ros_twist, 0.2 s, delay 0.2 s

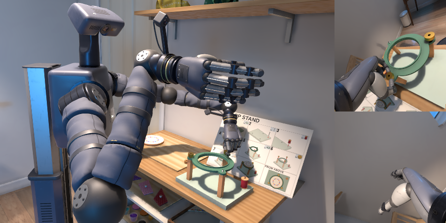R 427 -469 555, 99 -14 0, -13 -99 -7, 96, tips 15 -12 123, 21 106 124, 4 106 125, -13 107 122, -28 104 102. L 615 69 131, 0 0 -100, 11 99 0, 10, tips 18 -29 107, 18 -64 108, 7 -45 63, -10 -42 56, -22 -42 51. Base. Camera 227 -932 600, 11 96 -26, 99 -10 4

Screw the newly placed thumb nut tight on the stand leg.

right_twist: {linear: {x: 0.000, y: 0.000, z: 0.000}, angular: {x: 0.00, y: 0.00, z: 0.00}}
right_gripper: {position: 0.096}
right_thumb: {thumb_x: 0.000, thumb_y: 0.000, thumb_z: 0.000}
right_index: {index_x: 0.000, index_y: 0.000, index_z: 0.000}
right_middle: {middle_x: 0.000, middle_y: 0.000, middle_z: 0.000}
right_ring: {ring_x: 0.000, ring_y: 0.000, ring_z: 0.000}
right_little: {little_x: 0.000, little_y: 0.000, little_z: 0.000}
left_twist: {linear: {x: -0.001, y: 0.001, z: 0.002}, angular: {x: -0.01, y: 0.00, z: -0.06}}
left_gripper: {position: 0.000}
left_thumb: {thumb_x: 0.000, thumb_y: 0.000, thumb_z: 0.000}
left_index: {index_x: 0.000, index_y: 0.000, index_z: 0.000}
left_middle: {middle_x: 0.000, middle_y: 0.000, middle_z: 0.000}
left_ring: {ring_x: 0.000, ring_y: 0.000, ring_z: 0.000}
left_little: {little_x: 0.000, little_y: 0.000, little_z: 0.000}
cmd_vel: {linear: {x: 0.000, y: 0.000}, angular: {z: 0.00}}
